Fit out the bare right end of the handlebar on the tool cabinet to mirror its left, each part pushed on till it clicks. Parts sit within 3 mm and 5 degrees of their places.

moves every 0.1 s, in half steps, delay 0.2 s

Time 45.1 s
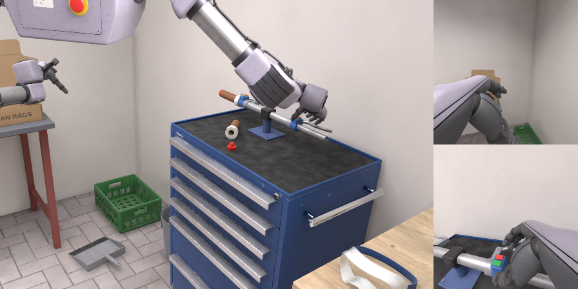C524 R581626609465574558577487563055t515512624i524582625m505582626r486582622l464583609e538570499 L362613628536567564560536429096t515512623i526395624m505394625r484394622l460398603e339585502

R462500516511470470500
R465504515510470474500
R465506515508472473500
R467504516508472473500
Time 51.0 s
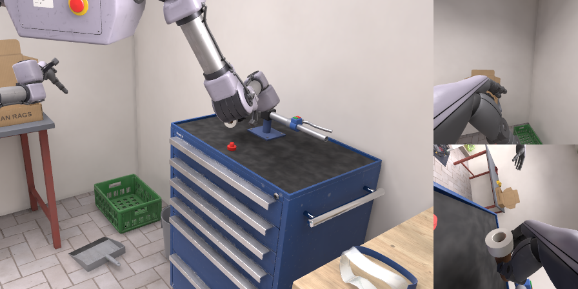C524 R525639627511575565412477542024t514530624i522569626m505569626r488555620l469561609e515590510 L362612628536567564560536429096t515512623i526395624m505394625r484394622l460398603e339585502

R524462434497546497500t508545474i497467486m500481492r500496499
R526468437497542497500
R531474442495542496500
R535476443495544496500t508545475i497468486r500503501
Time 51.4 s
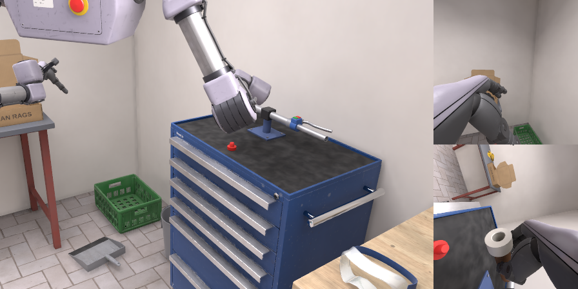C524 R529630612532577555429481568024t515529624i522569626m505569626r488556620l469561609e514586490 L362612628536567564560536429096t515512623i526395624m505394625r484394622l460398603e339585502

R540480446495544496500r500506502
R546484448495544496500
R550486448494548495500t508544476i497468487m500482493r500499500
R557490447493552497500r500495498
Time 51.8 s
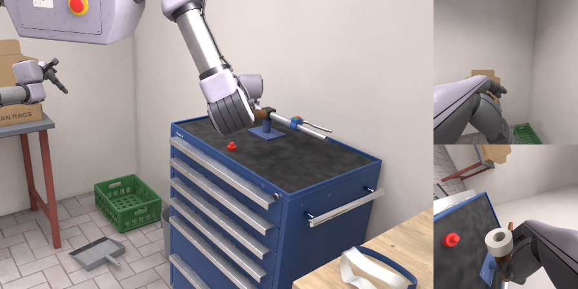C524 R537625599548578540452485586024t515529624i522569626m505569626r488559621l469561609e512583480 L362612628536567564560536429096t515512623i526395624m505394625r484394622l460398603e339585502

R572494443494558495500
R588498441492562494500r500501500
R604506440490568493500t507543476r500502501
R613512446490570493500
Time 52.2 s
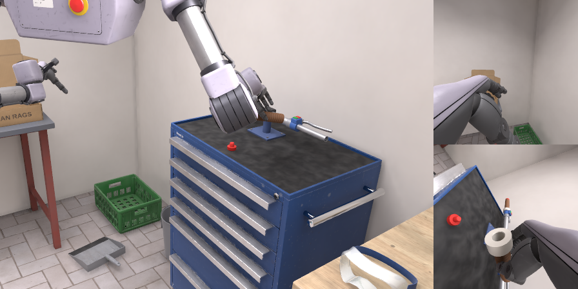C524 R550623587560579516488489599024t515529624i522569626m505569626r488555620l469561609e515578476 L362612628536567564560536429096t515512623i526395624m505394625r484394622l460398603e339585502

R622518450490572493500t507543477i497469487r500499500
R626524456490570493500
R627530463489564495500r500501500
R629536468489562495500
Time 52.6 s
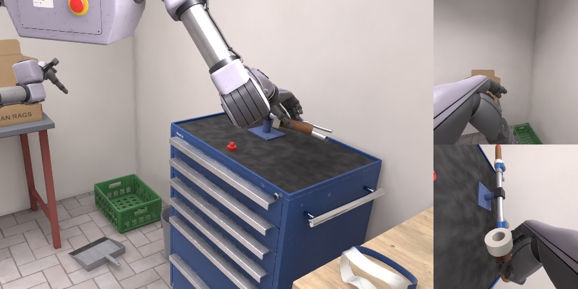C524 R573626575561577482534495594024t515529624i522569626m505569626r488557621l469561609e521579484 L362612628536567565560536429096t515512623i526395624m505394625r484394622l460398603e339585502

R622540479491556496500
R604540488494546495500r500498499
R583536496493534497500
R566530504495526498500
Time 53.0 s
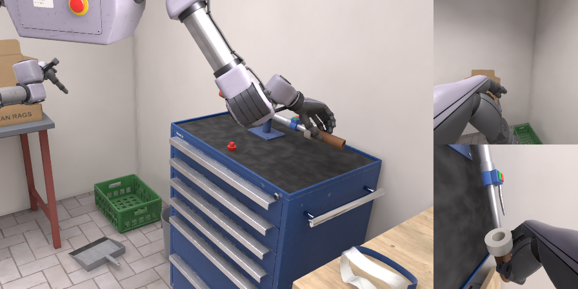C524 R597633568550574454569499573024t515529624i522569626m505569626r488558621l469561609e523584503 L362612628536567565560536429096t515512623i526395624m505394625r484394622l460398603e339585502

R544522509496518498500
R528518511496514498500
R514512508
R501504507
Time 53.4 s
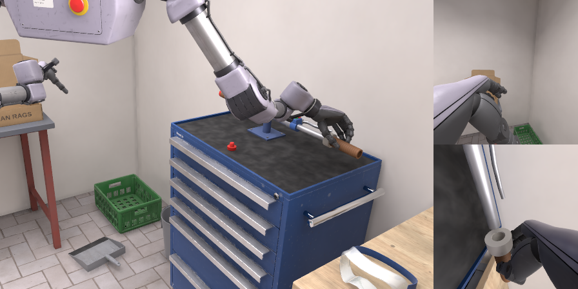C524 R609639569542571444580499560024t515529624i522569626m505569626r488556620l469561609e523586518 L362612628536567565560536429096t515512623i526395624m505394625r484394622l460398603e339585502

R499500502500500500500
hold
R500500500
hold
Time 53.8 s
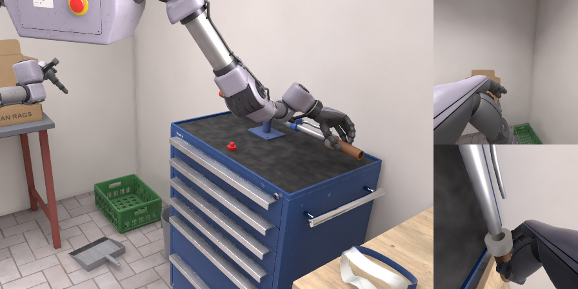C524 R610640570541571443581500558024t515529624i522569626m505569626r488556620l469561609e522586520 L362612628536567565560536429096t515512623i526395624m505394625r484394622l460398603e339585502

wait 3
R497498503496500498500
R492498507495498498500
R489498510495498498500
R491500509t506543477i497468487m500482492
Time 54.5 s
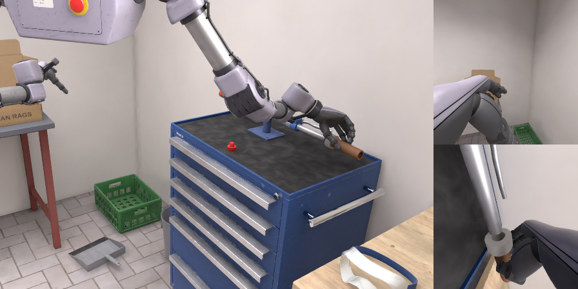C524 R609639571542569441581500558024t515529624i522569626m505569626r488556620l469561609e522586521 L362612628536567565560536429096t515512623i526395624m505394625r484394622l460398603e339585502

R494498508498500499500
R493498510
R493500510
R493500510
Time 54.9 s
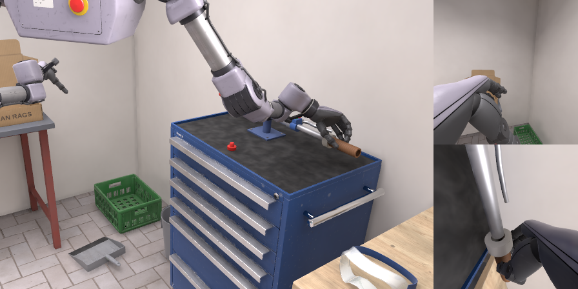C524 R607639572543568440581501559024t515529624i522569626m505569626r488556620l469561609e520587523 L362612628536567565560536429096t515512623i526395624m505394625r484394622l460398603e339585502

R493500510
R491500509
R493500510
R493498510
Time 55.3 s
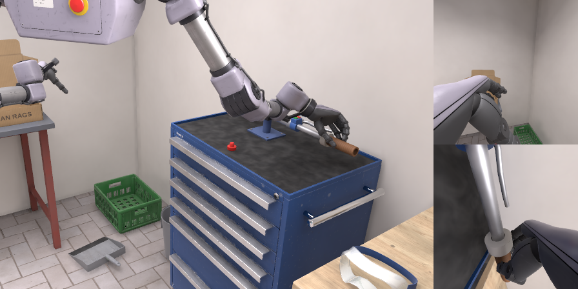C524 R606639574543568440581501559024t515529624i522569626m505569626r488556620l469561609e519588525 L362612628536567565560536429096t515512623i526395624m505394625r484394622l460398603e339585502

R493500510
R493500510
R492500512
R491500509
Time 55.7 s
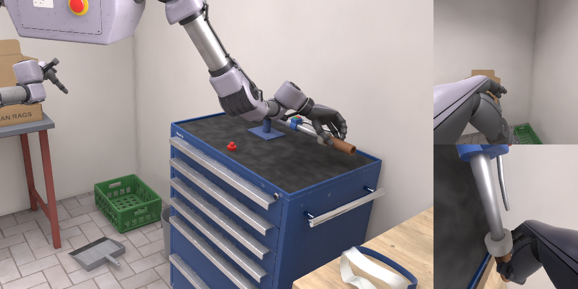C524 R605639576543568440581501559024t515529624i522569626m505569626r488556620l469561609e518588526 L362612628536567565560536429096t515512623i526395624m505394625r484394622l460398603e339585502

R495500506
hold
hold
R487498518
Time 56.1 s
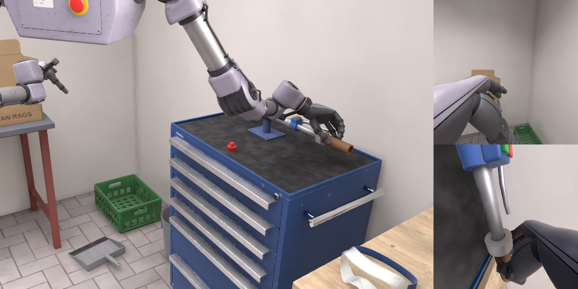C524 R603639578543568440581501559024t515529624i522569626m505569626r488556620l469561609e518588527 L362612628536567565560536429096t515512623i526395624m505394625r484394622l460398603e339585502

R473498536t507546474i497466485m500480492
R463500553t508547473r500499500
R460500554m500480491
R460498554
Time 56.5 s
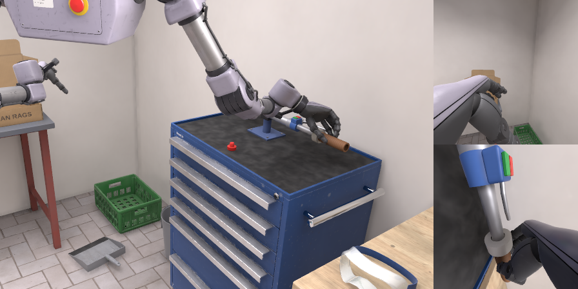C524 R599639584543568440581501559024t514529624i522569626m505569626r488556620l469561609e515589532 L362612628536567565560536429096t515512623i526395624m505394625r484394622l460398603e339585502

R461500552i497465484r500501500
R469500545
R472500538
R480498530r500499500
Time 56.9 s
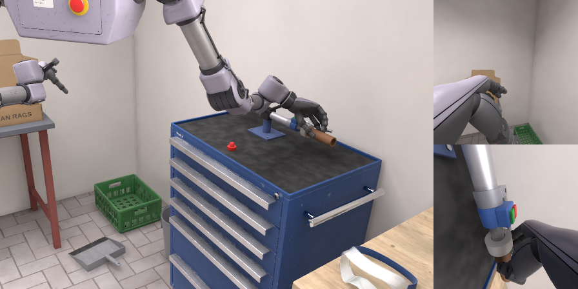C524 R591639595543568440581501559024t515529624i522569626m505569626r488556620l469561609e509590542 L362612628536567565560536429096t515512623i526395624m505394625r484394622l460398603e339585502

R483498523502498501500r500497499
R486498520
R486498522504498502500r500501501
R480498528
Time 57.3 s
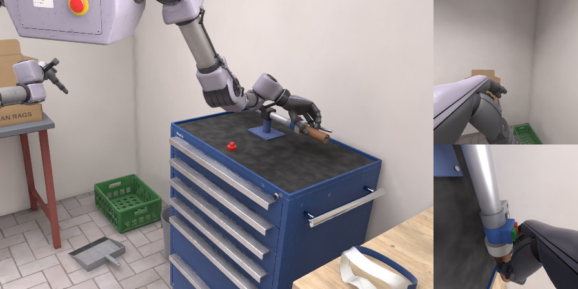C524 R589639598543568440581501559024t514529624i522569626m505569626r489555619l469561609e507589545 L362613628536567564560536429096t515512623i526395624m505394625r484394622l460398603e339585502

R477496531505498502500t508549470i497467486m500482493r500503501
R474496537505496502500
R474496539
R479496532505496502500t512547471r500498499
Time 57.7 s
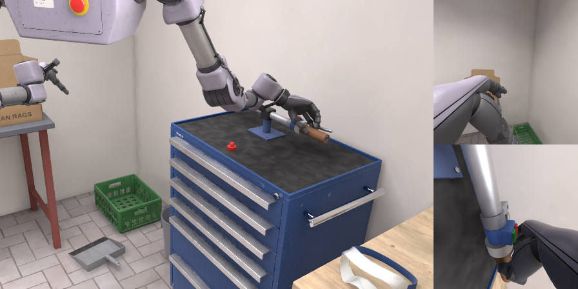C524 R588639600543568441581500559023t509531623i522569626m505569626r488557620l469561609e506589546 L363613627536567564560536429096t515512623i526395624m505394625r484394622l460398603e339585502

hold
R488496521t514545473i497467486r500496499
R492496514504498502500
R492496512502498501500t514544474i497468486
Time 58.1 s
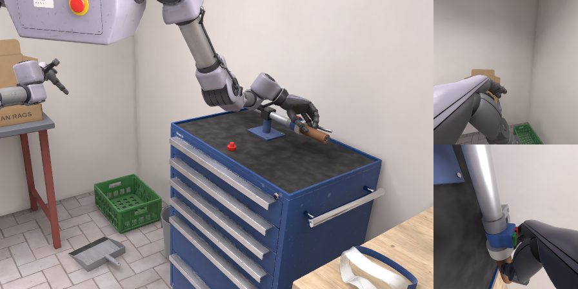C524 R587639600543569441581500559023t507531622i522569626m505569626r488557620l469561609e506589547 L362613627536567564560536429096t515512623i526395624m505394625r484394622l460398603e339585502

Rt514544475i497468487r500499500
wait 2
R496498509502498501500t513543476i497469487m500482493r500501500
R499500502500500500500
R499500502
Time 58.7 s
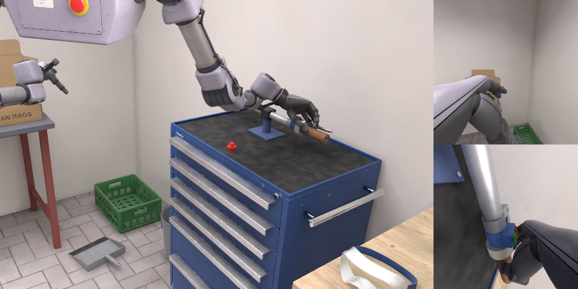C524 R587639600543568441581500559023t507532623i522569626m505569626r488556620l469561609e506589546 L362613628536567564560536429096t515512623i526395624m505394625r484394622l460398603e339585502

Rt513542477r500498499
hold
hold
R496498509502498501500
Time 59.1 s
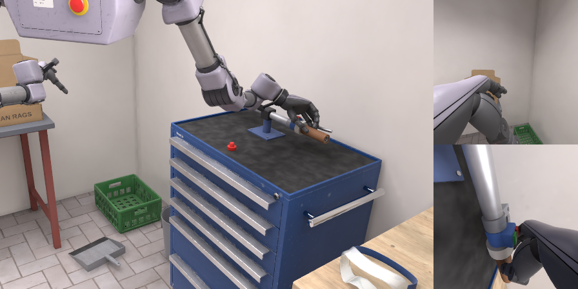C524 R588639600543568440581500558023t508531623i522569626m505570626r488555619l469561609e507589546 L362612628536567565560536429096t515512623i526395624m505394625r484394622l460398603e339585502

R492498514
R487498523500498504500
R482496529501496507500
R477496536508496501500
R471496540513496495500
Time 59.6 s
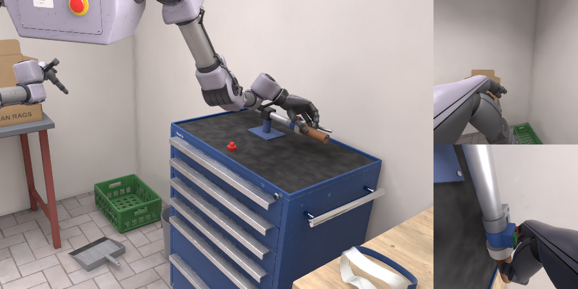C524 R587639600542568439581502558023t507531623i522569626m505569627r488555619l469561609e506589548 L362613628536567564560536429096t515512623i526395624m505394625r484394622l460398603e339585502

R469496545510496498500r500499500
R471496544505496504500t514541478i498470488
R475496539m500483493r500500501
R475496535505494504500r500502501
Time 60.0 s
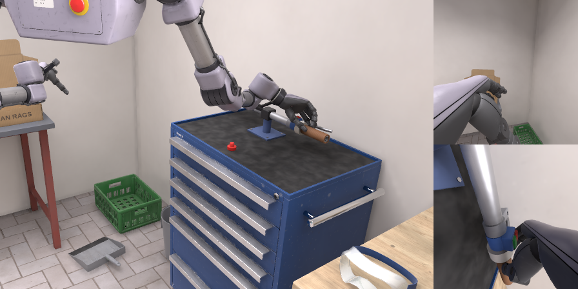C524 R586639602544568441581499558022t505532622i522569626m505569627r489555619l469561609e505589549 L363613627536567564560536429096t515512623i526395624m505394625r484394622l460398603e339585502

R482496525t515540479i498471488r500504501
R488498517503496503500
R488498517r500501500
Rr500497499
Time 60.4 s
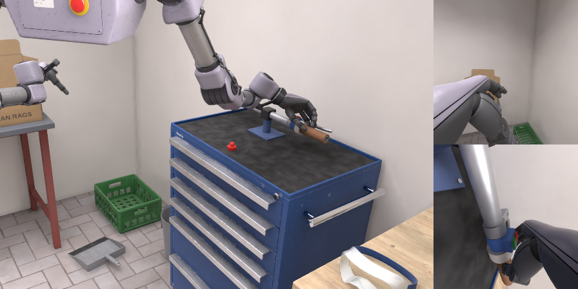C524 R586639602543569442581499559022t505532622i522569626m505569627r488557620l469561609e505589548 L362613627536567564560536429096t515512623i526395624m505394625r484394622l460398603e339585502

R486498520502496501500
hold
hold
R494500508502498501500t514541478i498470488r500501501
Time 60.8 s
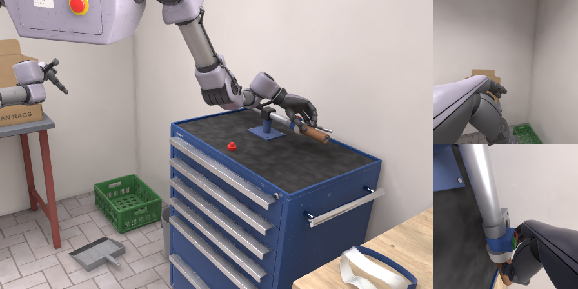C524 R586639602543568441581500559022t506532622i522569626m505569626r488555620l469561609e506589548 L362613628536567564560536429096t515512623i526395624m505394625r484394622l460398603e339585502

R501500498500498500500
R502500495
R504502495497500501500r500503501
hold
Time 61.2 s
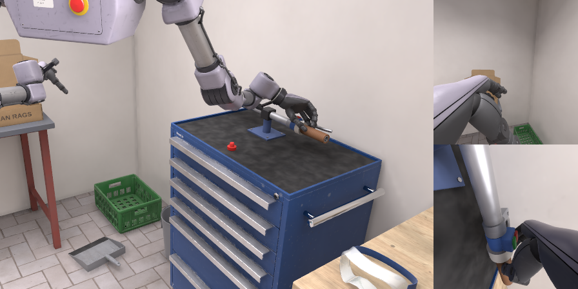C524 R586639602543568441581500559022t506532622i522569626m505569626r488556620l469561609e506589547 L362612628536567565560536429096t515512623i526395624m505394625r484394622l460398603e339585502

Rt514542477
R502502495r500499499
hold
Rt510534485i498476492m500487495
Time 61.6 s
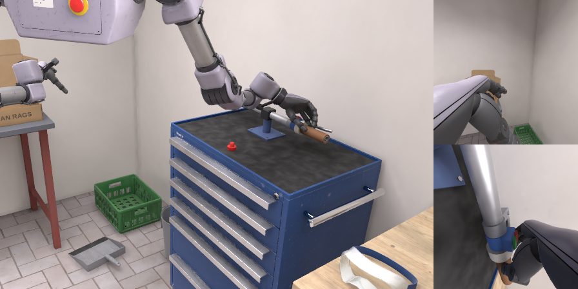C524 R586639602543568440581501559022t506532622i522569626m505569626r488558621l469561609e506589548 L362612628536567565560536429096t515512623i526395624m505394625r484394622l460398603e339585502

R502502496t503512497i499492498m500496499r500500501
R501502498t500499500i500501500m500501500r500502501
R501500498l500501500
Rr500503500l500502500
Rt501500500i500500499m500501500
Rt500498500i500502500m500503500r500504500l499504500
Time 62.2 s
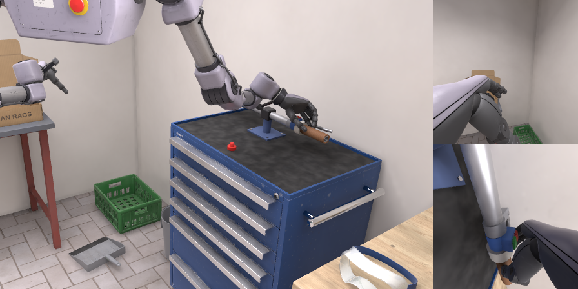C524 R586639602543568440581501559027t506529623i523571626m505570626r488559621l469561609e506589548 L362612628536567565560536429096t515512623i526395624m505394625r484394622l460398603e339585502

Rt503492500i501505499m500506499r499509500l498508500
R500498500t507487501i501508499m500508499r499512500l498511500
Rm500507499r499513501l497512500
Rt505494501i500503500m500503500r499509501
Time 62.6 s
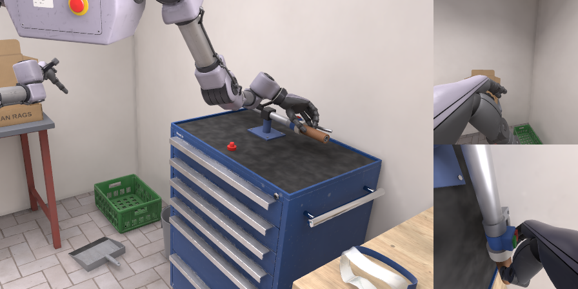C524 R587639601543568440581501559038t509522623i523576625m505576626r487568621l467569609e506589548 L362612628536567565560536429096t515512623i526395624m505394625r484394622l460398603e339585502

R499498502t503498501i500499501
R495480506m500498500r500502500
R490458513i500498500
R487440518
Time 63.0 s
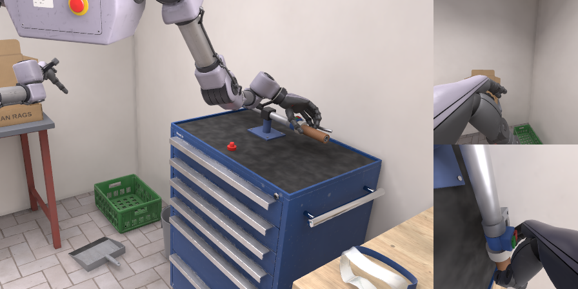C524 R586637602543568440581501559047t514516624i523578626m505579626r487577622l466577609e506589548 L362612628536567565560536429096t515512623i526395624m505394625r484394622l460398603e339585502

R487438518500500500500m500499500
R490456513
R496484505500500500500
hold
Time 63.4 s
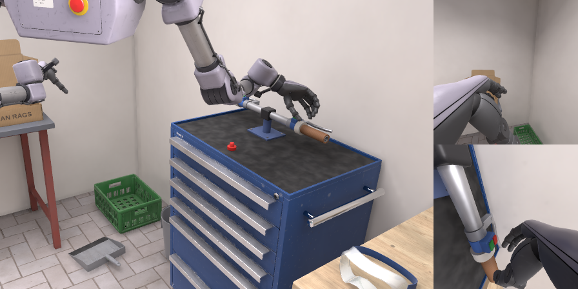C524 R584626606543568441581500559046t515516625i523577625m505577625r487577622l466577609e506589548 L362612628536567565560536429096t515512623i526395624m505394625r484394622l460398603e339585502

R501500498
hold
hold
hold
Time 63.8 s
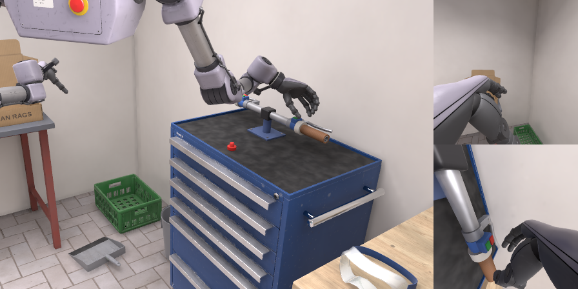C524 R584626605543568441581500559046t515516625i523577625m505577625r487577622l466577609e506589548 L362612628536567565560536429096t515512623i526395624m505394625r484394622l460398603e339585502

Rt500497500i500504501m500496498r500499499
Rt500489501i501513502m500480487r501486494l501494500
Rt500479500i502522500m500472471r502470478l505475492
Rt500476498i502523498m500472458r502467459l508460470
Rt500482497m500486464r501479455l506467456
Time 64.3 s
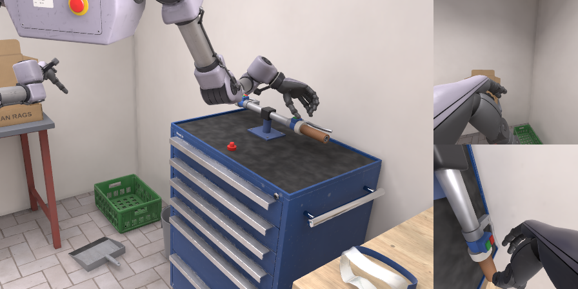C524 R584626605543568441581500559053t515506625i524590627m505558612r488562614l467569608e506589548 L362612628536567565560536429096t515512623i526395624m505394625r484394622l460398603e339585502

Rm500495478r500492470l502487462
Rl500499481
Rr500499494l500500494
Rm500500499r500500496l500500496
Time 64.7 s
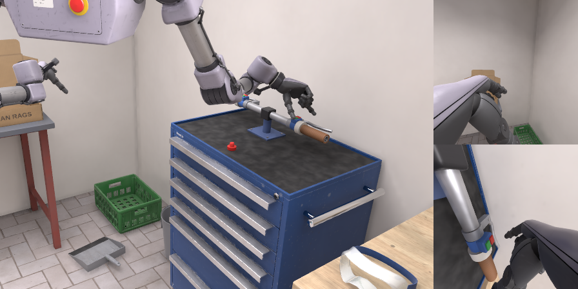C524 R584626605543568441581500559071t515488623i526605625m505544575r489540570l473537563e506589548 L362612628536567565560536429096t515512623i526395624m505394625r484394622l460398603e339585502

hold
hold
hold
R472496489508496510500t501506502i500499501
R443492476517494521500t501511502i500496501
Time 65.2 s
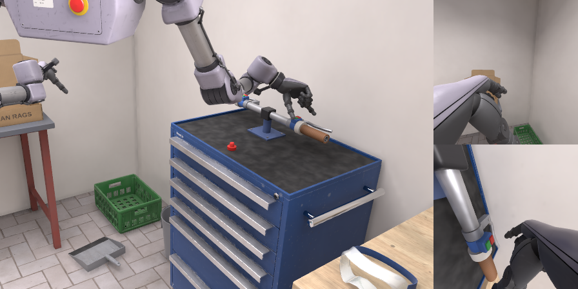C524 R584626605543568441581500559071t514488623i526605625m505544575r489540566l473537559e506589548 L362612628536567565560536429096t515512623i526395624m505394625r484394622l460398603e339585502

R410498461527490537500t500514502i499493501
R395506456534486546500t500513500i499491500
R387512458540482553500t500511500i499490500
R391518464541482558500t500510500i499490500
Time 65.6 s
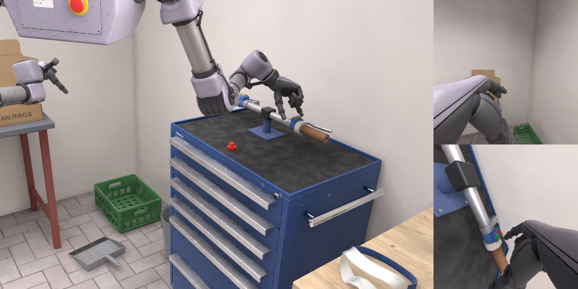C524 R567626600529585457576507565053t515502625i525597626m505544574r489540566l473537559e503595531 L362612628536567565560536429096t515512623i526395624m505394625r484394622l460398603e339585502

R402520473542482561500i499490500
R411520479542482561500t500507500i499489500
R417522484544482562500t500501500i500499500
R428524494542484561500t501515498i499488499m500500498r500500498l500500499
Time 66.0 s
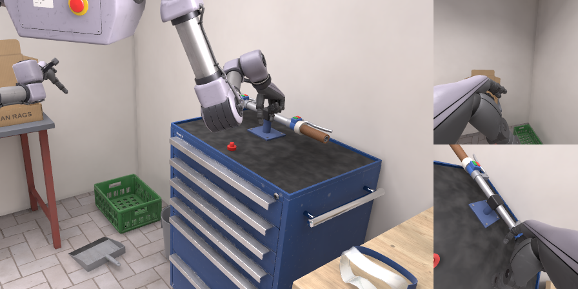C524 R545631595495599487561513578037t515512625i524584626m505544574r489540566l473537559e511591503 L362612628536567564560536429096t515512623i526395624m505394625r484394622l460398603e339585502

R444524503541484558500t500498500i500498500m500500499r500500499l500501500
R456524509538486552500t500499500i500496500m500500501l500500501
R471526511531490543500t499495500m500500501r500500501l500500501
R483528514523494530500
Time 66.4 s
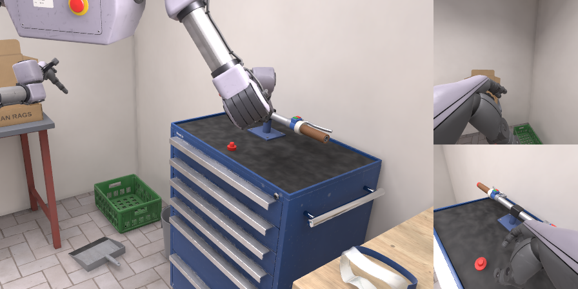C524 R531636595457590511546511588031t515515624i523579626m505544574r489540565l473538559e523580489 L362612628536567564560536429096t515512623i526395624m505394625r484394622l460398603e339585502

R489528515517496521500
R492528512511496514500
R495520506506498507500
R497510501
